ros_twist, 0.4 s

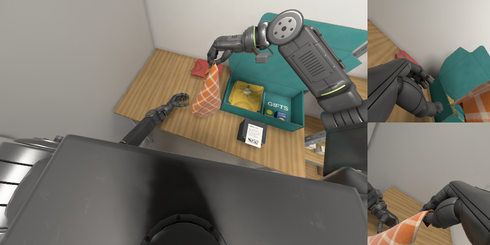R 489 -22 1174, -5 33 -94, 25 92 31, 0, tips 11 37 104, 19 41 105, 5 42 106, -10 38 102, -23 40 92. L 490 61 931, 18 -98 3, -98 -18 0, 36, tips 13 -15 104, 18 -63 105, 3 -63 106, -11 -64 102, -23 -65 92. Base. Camera 112 11 1490, 40 7 -91, 18 -98 0

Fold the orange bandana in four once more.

right_twist: {linear: {x: 0.000, y: -0.001, z: 0.000}, angular: {x: 0.00, y: 0.00, z: 0.00}}
right_gripper: {position: 0.000}
right_thumb: {thumb_x: 0.000, thumb_y: 0.000, thumb_z: 0.000}
right_index: {index_x: 0.000, index_y: 0.000, index_z: 0.000}
right_middle: {middle_x: 0.000, middle_y: 0.000, middle_z: 0.000}
right_ring: {ring_x: 0.000, ring_y: 0.000, ring_z: 0.000}
right_little: {little_x: 0.000, little_y: 0.000, little_z: 0.000}
left_twist: {linear: {x: -0.012, y: -0.054, z: -0.001}, angular: {x: -0.14, y: -0.02, z: 0.17}}
left_gripper: {position: 0.034}
left_thumb: {thumb_x: 0.000, thumb_y: -0.003, thumb_z: 0.000}
left_index: {index_x: 0.000, index_y: 0.003, index_z: 0.000}
left_middle: {middle_x: 0.000, middle_y: 0.002, middle_z: 0.000}
left_ring: {ring_x: 0.000, ring_y: 0.000, ring_z: 0.000}
left_little: {little_x: 0.000, little_y: 0.000, little_z: 0.000}
cmd_vel: {linear: {x: 0.000, y: 0.000}, angular: {z: 0.000}}
